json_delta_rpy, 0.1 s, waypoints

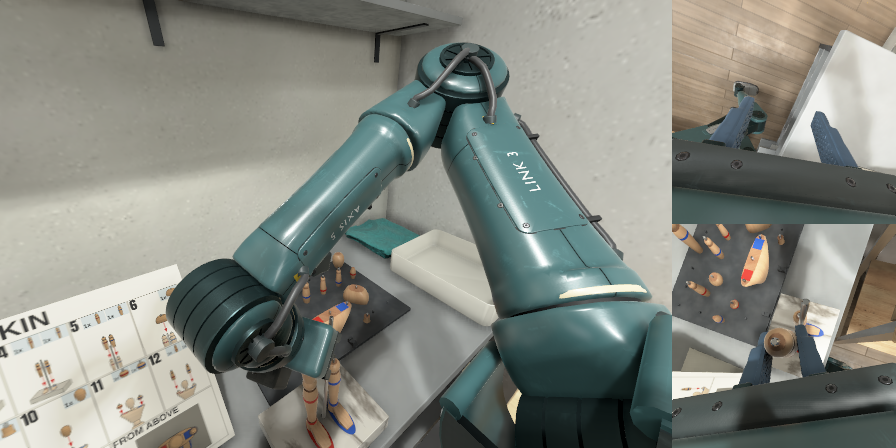R 324 -198 205, 28 -49 -83, -88 -48 -1, 26. L 182 511 170, 1 0 -100, 99 10 1, 66. Base. Head -40 26. Camera 100 -59 521, 69 -58 -44, -64 -77 0

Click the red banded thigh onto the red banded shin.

{"right": {"position": {"x": 0.0, "y": 1.5, "z": 4.0}, "rotation": {"roll": -1.0, "pitch": 0.6, "yaw": 0.4}, "grip": 0.00}, "left": {"position": {"x": -0.9, "y": 0.6, "z": 0.2}, "rotation": {"roll": -0.2, "pitch": -0.1, "yaw": 0.4}}, "base": {"forward": -0.3, "left": 0.2, "turn_left": 0.0}, "head": {"pan": 0.3, "tilt": 0.0}}
